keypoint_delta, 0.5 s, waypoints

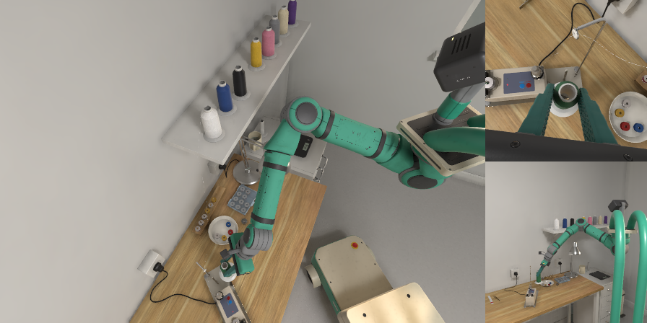R -133 981 200, -47 88 -13, -27 0 96, 38. Camera 1187, -6 82 57, 100 7 0

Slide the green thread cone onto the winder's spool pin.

R442503482496500510501500491
